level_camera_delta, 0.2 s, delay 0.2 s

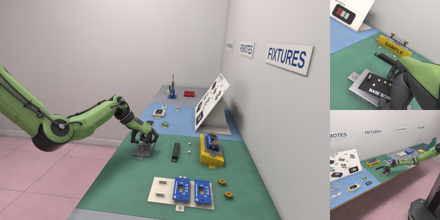R -72 450 871, 7 99 12, 99 -6 -10, 31, tips 16 16 108, 16 78 107, 7 44 66, -10 42 58. Base. Camera 475, 1 31 95, 100 -4 0

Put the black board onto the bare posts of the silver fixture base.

R499494500500502500499t500500500i500500501m499500508r500498508 B500500500
